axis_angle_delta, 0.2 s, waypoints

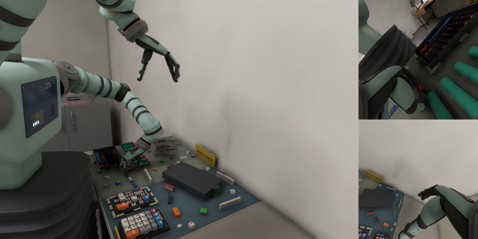R 405 5 1225, 0 0 -100, 100 0 0, 81, tips 13 -10 103, 18 89 104, 3 90 105. L 296 223 804, 0 1 -100, 93 36 0, 11, tips 14 -23 91, 14 -56 91, 6 -36 63. Base. Camera 390 -612 1297, 12 95 -30, 99 -12 2

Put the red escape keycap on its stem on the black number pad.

right position: 0.1 0.0 0.0; rotation: 0.63 0.68 0.37 0.1
left position: 0.0 0.1 0.0; rotation: -0.02 0.02 1.00 2.5; gripper: 0.3; thumb: 0.0 -0.5 0.0; index: 0.0 0.5 0.0; middle: 0.0 0.0 -0.1
